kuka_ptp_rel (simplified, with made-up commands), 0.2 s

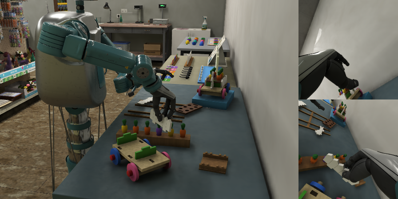R joints 39 98 -53 104 110 -39 -30, 395 -475 996, -5 -1 -100, 89 45 -5, 3, tips 15 36 124, 25 54 126, 6 54 125. L joints 46 -7 -94 87 -61 -94 88, 456 -123 1032, 91 -1 -42, -42 1 -91, 36, tips 15 -11 124, 15 -81 125, 6 -43 74. Torso joints 364. Base. Camera 285 -1472 1403, 6 95 -32, 100 -6 0

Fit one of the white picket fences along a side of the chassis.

R: PTP_REL {A1 3.20, A2 4.37, A3 -11.28, A4 -2.17, A5 16.40, A6 4.76, A7 -21.35}
R: GRIP(0.0)
R: SET_thumb({thumb_x 1.8, thumb_y 1.5, thumb_z 0.3})
L: GRIP(36.0)
